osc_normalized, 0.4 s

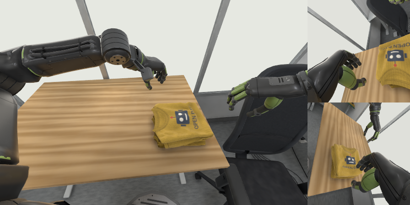R 390 -234 247, 12 10 -99, 32 94 13, 40, tips 15 19 124, 21 74 125, 4 74 125, -13 75 122, -28 77 109. L 494 57 247, 22 -1 -97, -69 70 -17, 40, tips 15 -19 124, 21 -74 125, 4 -75 125, -13 -75 122, -27 -77 109. Base. Head 8 45. Camera 102 10 532, 70 10 -71, 14 -99 0

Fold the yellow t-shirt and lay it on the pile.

[-0.011, -0.043, 0.020, 0.005, 0.002, -0.119, 0.17, 0.000, 0.000, 0.000, 0.000, 0.000, 0.000, 0.000, 0.000, 0.000, 0.000, 0.000, 0.000, 0.000, 0.000, 0.000, -0.054, 0.211, 0.007, -0.025, -0.013, 0.102, 0.15, 0.000, 0.000, 0.000, 0.000, 0.000, 0.000, 0.000, 0.000, 0.000, 0.000, 0.000, 0.000, 0.000, 0.000, 0.000, 0.000, 0.000, 0.000, 0.000, 0.000]
